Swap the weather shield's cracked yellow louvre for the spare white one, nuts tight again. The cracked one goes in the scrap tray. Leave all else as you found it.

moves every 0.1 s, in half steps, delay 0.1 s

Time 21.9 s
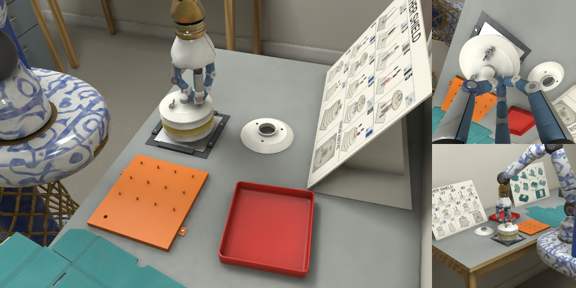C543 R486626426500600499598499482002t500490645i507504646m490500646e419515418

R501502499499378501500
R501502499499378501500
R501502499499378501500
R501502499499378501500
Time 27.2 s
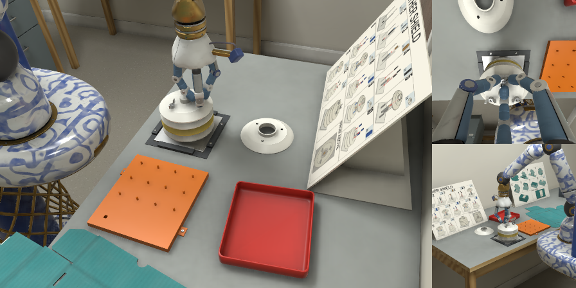C543 R486625426500600499421500439013t500486647i513509647m489507646e419515426

R501502501500448500500t500505500
R501500499500404500500t500502499i496497499m503498499
R501500499500382500500t500503497i491493496m508495496e502500476
R501500499500378500500t500506496i487490493m511493494
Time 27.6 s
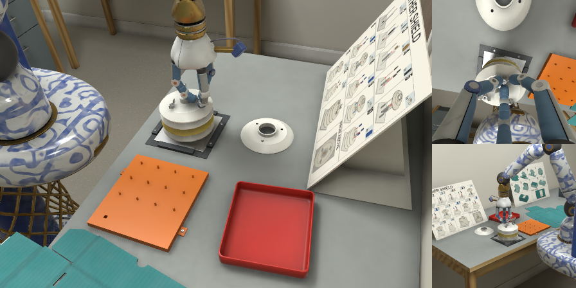C543 R486626426500600500448500415012t500490647i515511647m489507646e419515425

R501500501499378501500t500507496
R501502501499378501500i490492494
R501502501500378503500
R500502503501380501500
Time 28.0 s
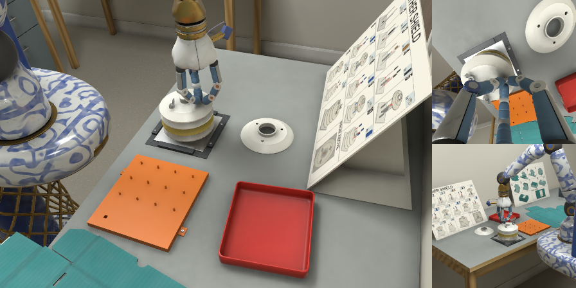C543 R486625426500600499535499406004t500492644i511509646m494504644e420515420

R500502503500380500500i492492495
R500500503500378500500
R499502501499378501500
R499502501499378501500
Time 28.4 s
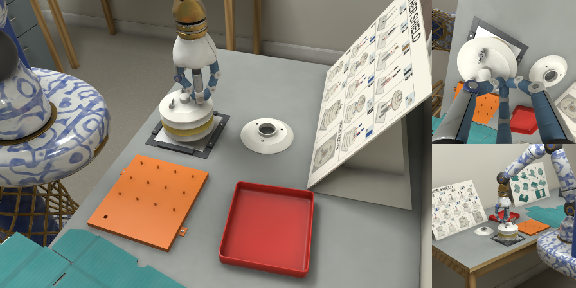C543 R486625426500600500595500469001t500492644i507508644m494504644e420516417

R499502501499378501500
R500502500499380501500
R499502499499380501500
R499502499501378501500
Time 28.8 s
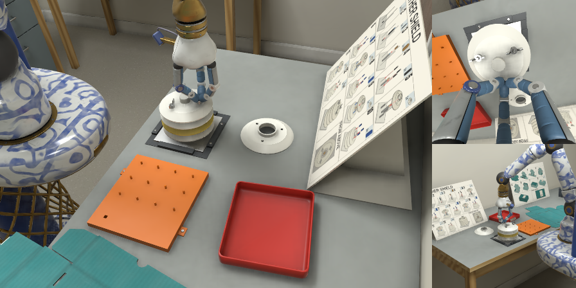C543 R486625427500600499584500555001t500492644i507508644m494504644e420516414

R499502499501378501500e503508469
R500502500499378501500
R501502499499380501500
R501502499500380500500
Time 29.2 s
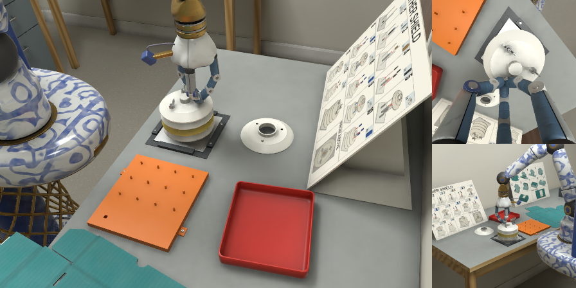C543 R486625427500600500509500600000t500492644i507507644m494504644e421517408

R500502497500378500500
R500502497500378500500
R501502499500378500500e507516456
R501502499500388500500
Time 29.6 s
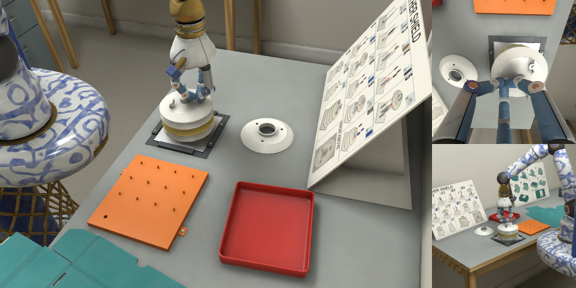C543 R485625427500600500428500569000t500493644i507507644m495503644e421519402

R501502499500428500500t500500499i499496498m502499498
R503500500t500494501i504499501m495503501
R503492500t500489502i508501502m490506502
R503486500500508500500t500489503i509501503m490506503
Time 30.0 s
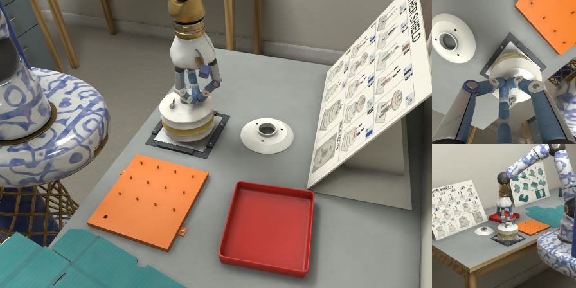C543 R485625426500600500402500522002t500492644i508508644m494504644e422521396

R501486499500550500500i508501502
R501492499500596500500t500498501i507500502
R500496500500616500500i502500500
R500498500500620500500i499500500
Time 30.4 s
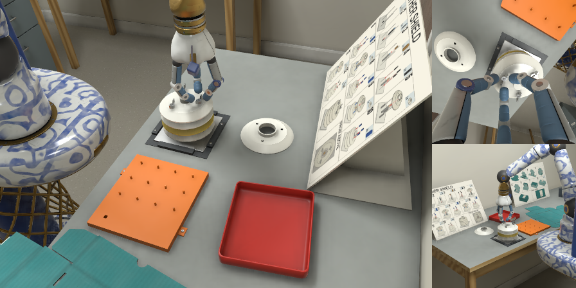C543 R486623426500600500416500554022t500481647i517509647m485509646e420519400

R500498500501620499500
R500498500501622499500
R500500500500620500500
R500500500500620500500
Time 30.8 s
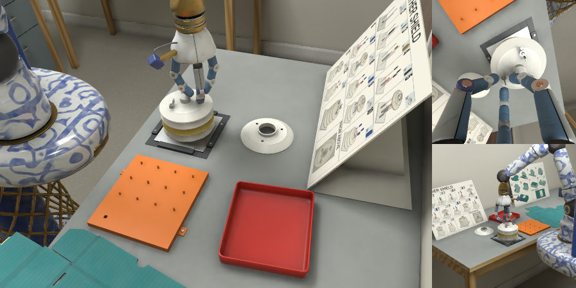C543 R486623426500600500490500599022t500481647i516509647m484509646e419517407

R500500500501620499500
R500498500501620499500
R500498500500620500500
R500500500500620500500
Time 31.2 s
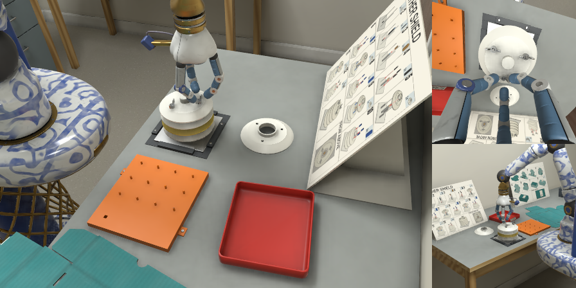C543 R486623426500600500571500570022t500481647i516509647m484509646e419515412

R500500500501620499500
R500500497501620499500
R501500499500620500500
R500500500500620500500
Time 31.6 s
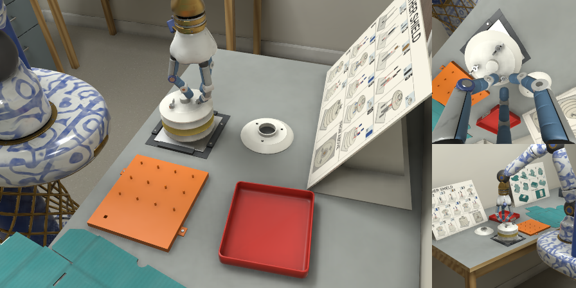C543 R486623426500600500599500489022t500481647i516509647m484509646e418515416

R500500500500622500500
R500498500500622497500
R500498500500620497500
R500500500501620499500
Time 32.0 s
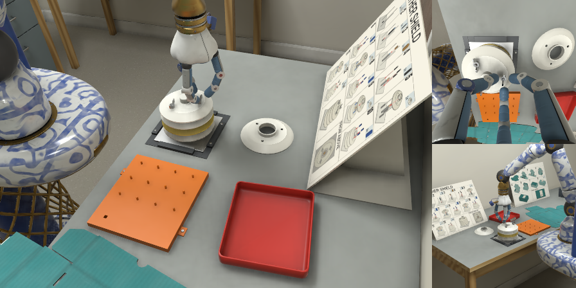C543 R486623426500600500553500415022t500481647i516509647m484509646e418515420

R500500500500620500500
R500500500500620500500
R500500500500620500500
R500500500501614499500e499500504
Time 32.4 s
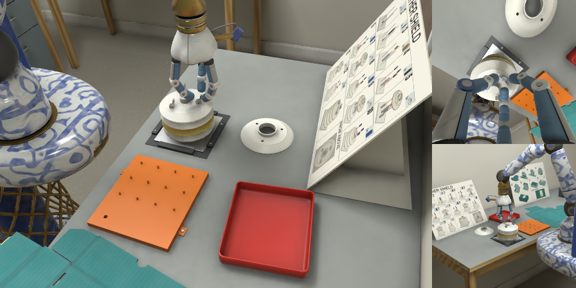C543 R486623426500600500468500405022t500481647i516509647m484509646e418515423

R500500500499576499500
R500498500499536499500
R500498500500512500500
hold
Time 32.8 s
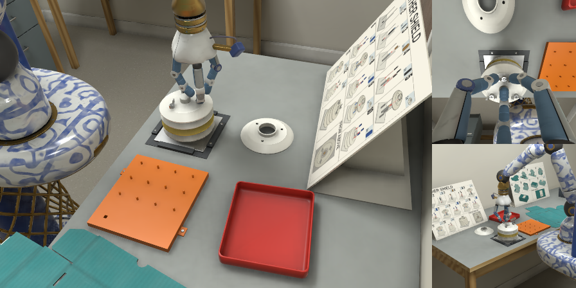C543 R486623426500600500421500438022t500481647i516509647m484509646e418515424

hold
R500510500500510500500
R500518500500520500500t500503500i497498500m502498500
R500516500500514500500t500506500i495497500m504497500
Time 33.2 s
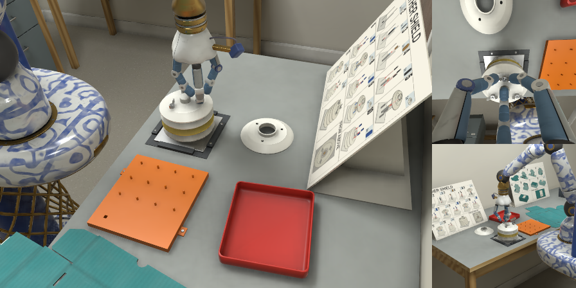C543 R486623426500600500419500442022t500481647i516509647m484509646e419515424

R499508499i495497500
Rt500506499i495497499m504498500
R500500500500490500500t500501499i495497499m504498500
R500500503500448500500i499500499m504498500
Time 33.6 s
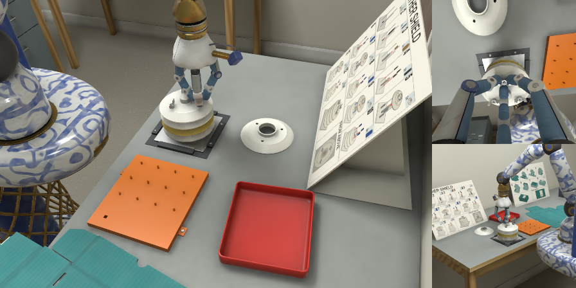C543 R486626426500600500415500447011t500487647i512506647m488506646e420515424

R499500501500404500500t500503499i497498498m503498498
R499500501500382500500t500507498i493496496m507496496
R500500503500378500500
R499500501499380501500t500506497
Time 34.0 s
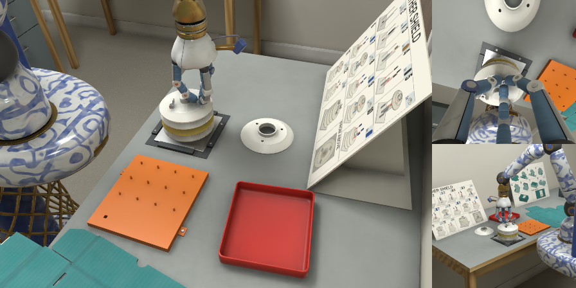C543 R486626426500600500459500409007t500488647i509504646m490505646e420515422

R500500500499380501500t500506497i495499498m506497497
R500502500500378500500t500506497i494498497m507497496
R499502499501378501500
R499502499500378503500t500507496i493497496m509496495
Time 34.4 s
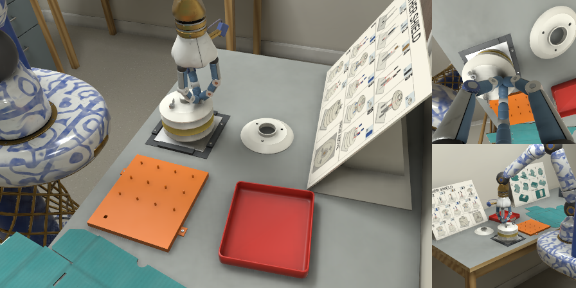C543 R486625427500600499546499411003t500489646i507502644m491504645e420515419

R500502500499378501500
R499502499500378500500
R499500499501380501500e502504473
R500502497500380503500
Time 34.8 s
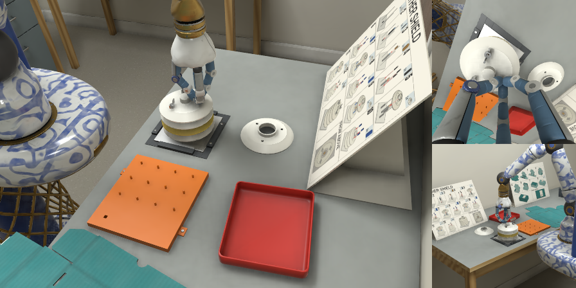C543 R485625427500600499598499480002t500490645i506502644m491504645e419515416

R501502499499378501500
R501502499500378500500
R501502499501378501500
R501502499499378501500
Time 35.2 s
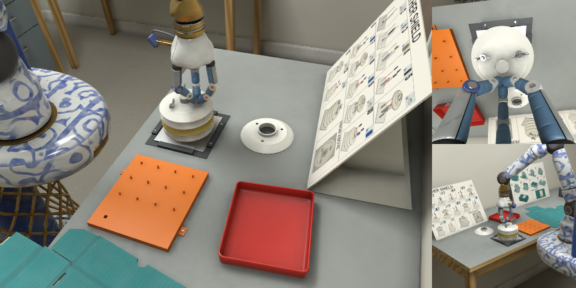C543 R485625426500600500577500564002t500490646i506501644m491503645e420516411

R501502499499378501500
R503502500499378501500
R503502500499380501500e507514462
R503502500500380500500
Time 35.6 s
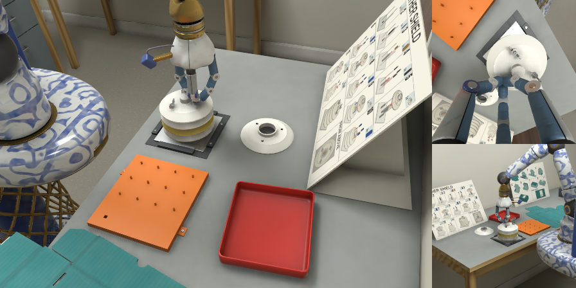C543 R485625426500600500497500600002t500490646i507501644m491503645e420518406

R503502500501378501500
R504502501499378501500
R504502501499386501500i492498496
R501500501500428500500t500504498i496500498m505498497
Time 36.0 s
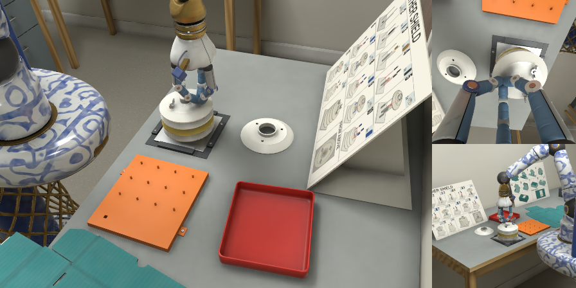C543 R486625426500600500420500560002t500490645i507502644m491504645e422521397

R501498501500474500500t500497500i503504501m498502500
R500492503t500492501i509507502m494505501
R500486503500508500500t500492501i510507502m493505502
R499486501500546500500t500493501i508507502
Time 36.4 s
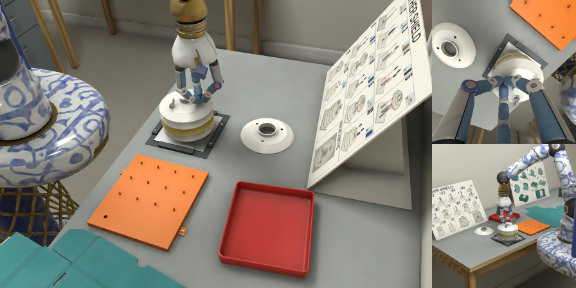C543 R486624426500600500405500532008t500487646i510504645m489506645e422522394

R500490500501586499500t500497501i503503501
R500496500501606499500t500499500i500501500
R499498501500610500500t500501500
R499500501500610500500
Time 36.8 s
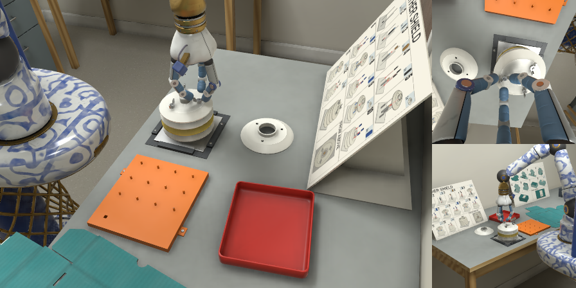C543 R486622426500600500434500575023t500480647i517510647m484509647e420519400

R500498500500610500500i500499500
R500498500501610499500
R501500501501610499500
R499500501500610500500
